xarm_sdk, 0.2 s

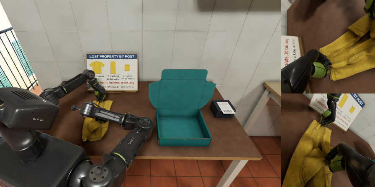R 430 64 845, 0 1 -100, 100 9 0, 0, tips 14 43 123, 20 56 125, 5 56 125, -13 51 121, -28 52 110. L 622 207 829, -15 30 -94, -41 85 34, 0, tips 16 -46 122, 22 -58 126, 5 -53 124, -13 -50 122, -28 -52 109. Base. Camera -115 -421 1572, 75 29 -60, 36 -93 -1
right.set_servo_cartesian([430.1, 64.3, 845.3, -179.8, -0.7, 95.1])
right.set_gripper_position(0)
right.move_thumb(14.4, 42.6, 122.7)
right.move_index(20.1, 56.2, 125.0)
right.move_middle(4.5, 56.1, 124.7)
right.move_ring(-12.8, 50.9, 121.5)
right.move_little(-27.6, 52.5, 109.6)
left.set_servo_cartesian([622.5, 207.0, 829.4, 160.3, 0.0, -154.2])
left.set_gripper_position(0)
left.move_thumb(16.5, -46.3, 121.8)
left.move_index(22.1, -58.4, 125.9)
left.move_middle(4.7, -53.0, 124.5)
left.move_ring(-12.7, -49.8, 121.8)
left.move_little(-28.0, -51.9, 109.4)
base.move(0.0, 0.0, 0.0)

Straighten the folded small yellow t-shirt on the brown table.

right.set_servo_cartesian([430.0, 65.5, 851.5, -179.9, -0.7, 95.1])
right.move_thumb(21.8, 80.7, 98.7)
right.move_index(18.9, 32.3, 113.0)
right.move_middle(5.2, 43.8, 118.5)
right.move_ring(-12.8, 50.8, 121.5)
right.move_little(-27.5, 52.4, 109.6)
left.set_servo_cartesian([622.5, 207.0, 829.5, 160.3, 0.0, -154.2])
left.move_thumb(20.9, -80.8, 99.4)
left.move_index(19.5, -31.9, 113.4)
left.move_middle(5.0, -43.3, 119.3)
left.move_little(-27.9, -51.9, 109.4)
base.move(0.1, 0.1, 0.0)
